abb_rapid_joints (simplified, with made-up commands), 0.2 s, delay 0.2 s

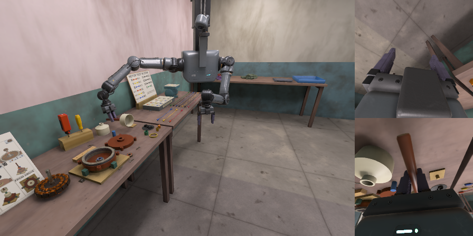R joints -45 103 -14 57 -27 54 31, 301 -757 872, 18 28 -95, -84 54 0, 20. L joints 24 -10 -41 89 21 -115 26, 462 -44 874, 0 0 -100, 7 -100 0, 94. Torso joints 414. Base. Camera 1561 -335 1374, -92 7 -38, 8 100 -3
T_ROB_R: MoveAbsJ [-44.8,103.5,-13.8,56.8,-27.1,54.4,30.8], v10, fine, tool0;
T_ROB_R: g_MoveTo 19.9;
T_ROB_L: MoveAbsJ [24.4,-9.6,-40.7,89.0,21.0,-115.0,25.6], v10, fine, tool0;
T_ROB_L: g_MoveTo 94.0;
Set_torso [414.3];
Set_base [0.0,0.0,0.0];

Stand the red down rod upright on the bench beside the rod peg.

T_ROB_R: MoveAbsJ [-51.1,104.6,-9.1,54.9,-24.3,55.9,33.7], v150, fine, tool0;
T_ROB_R: g_MoveTo 0.0;
T_ROB_L: MoveAbsJ [24.4,-9.7,-40.7,89.0,21.0,-115.0,25.6], v30, fine, tool0;
Set_base [-11.0,1.8,0.0];
